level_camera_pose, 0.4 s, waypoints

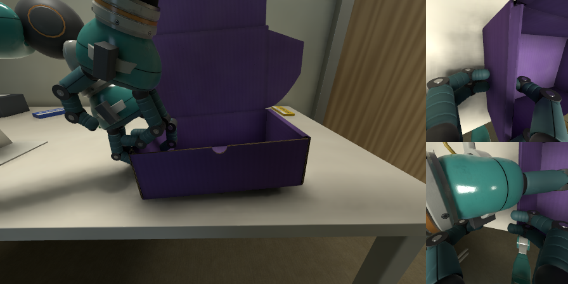R -148 100 246, -39 91 17, 92 38 5, 39, tips 0 -30 129, 12 29 130, -12 24 129. L -104 167 310, 45 88 14, 89 -45 -2, 20, tips 0 18 127, 12 -19 129, -12 -19 129. Base. Head 0 24. Camera 198, 0 41 91, 100 0 0
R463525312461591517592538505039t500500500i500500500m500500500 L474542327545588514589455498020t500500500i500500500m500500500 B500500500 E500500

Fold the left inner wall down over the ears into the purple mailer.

R463527312461591516592539505047m500517507 L473542328542589514590457498000t500488495i500512496m500511496
